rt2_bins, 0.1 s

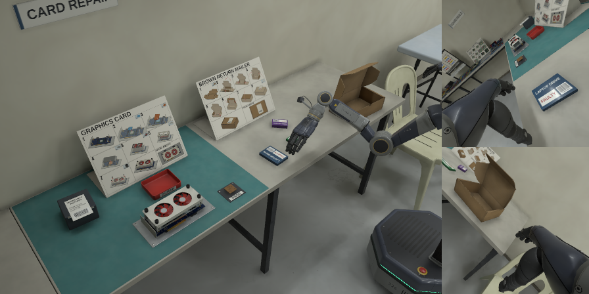R 367 -322 970, 22 6 -97, 94 26 23, 96, tips 15 -12 123, 21 106 124, 4 106 125, -13 106 122, -28 105 102. L 530 563 897, -1 14 -99, 6 -99 -14, 96, tips 15 12 123, 22 -106 124, 4 -107 125, -12 -107 122, -28 -104 102. Base. Camera -289 1687 1988, 60 -50 -63, -64 -77 0

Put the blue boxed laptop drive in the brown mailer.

0 127 127 128 128 128 128 0 128 128 128 128 128 128 128 128 128 128 128 128 128 128 128 127 127 129 128 128 128 0 128 128 128 128 128 128 128 128 128 128 128 128 128 128 128 134 131 128
